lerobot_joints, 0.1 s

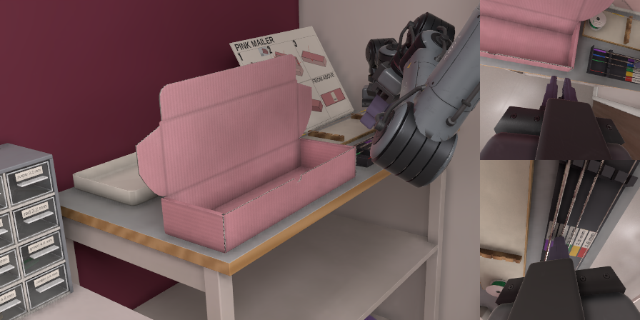R joints 24 8 -7 75 51 -103 22, 540 -329 27, 0 0 -100, -93 -36 0, 0. L joints 27 17 -66 118 4 -99 61, 423 -18 148, 56 -2 -82, -4 -100 0, 14. Torso joints 511. Base. Camera -98 1099 464, 58 -75 -31, -80 -60 -5
{"right_j1.pos": 23.6, "right_j2.pos": 8.0, "right_j3.pos": -7.0, "right_j4.pos": 75.3, "right_j5.pos": 50.5, "right_j6.pos": -102.9, "right_j7.pos": 22.2, "right_grip.pos": 0, "left_j1.pos": 27.2, "left_j2.pos": 17.1, "left_j3.pos": -66.3, "left_j4.pos": 118.1, "left_j5.pos": 4.4, "left_j6.pos": -98.5, "left_j7.pos": 61.3, "left_grip.pos": 15, "t1.pos": 511.2, "forward.pos": 0.0, "left.pos": 0.0, "turn_left.pos": 0.0}

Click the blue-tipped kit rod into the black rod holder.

{"right_j1.pos": 24.4, "right_j2.pos": 10.6, "right_j3.pos": -9.6, "right_j4.pos": 78.1, "right_j5.pos": 50.8, "right_j6.pos": -107.3, "right_j7.pos": 24.2, "right_grip.pos": 14, "left_j1.pos": 27.3, "left_j2.pos": 16.9, "left_j3.pos": -66.2, "left_j4.pos": 118.1, "left_j5.pos": 4.4, "left_j6.pos": -98.7, "left_j7.pos": 61.1, "left_grip.pos": 15, "t1.pos": 510.5, "forward.pos": 0.2, "left.pos": 0.0, "turn_left.pos": 0.0}
